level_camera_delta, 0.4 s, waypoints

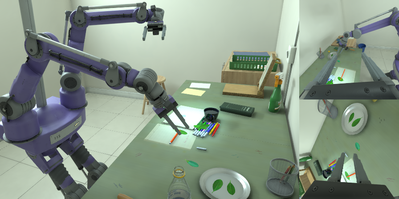R 97 449 741, 53 85 4, -82 52 -24, 27. L 8 160 1116, -13 36 -93, -99 0 14, 80. Camera 617, -2 40 92, 100 6 0

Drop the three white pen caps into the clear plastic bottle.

R530540570452457504500 L500500500
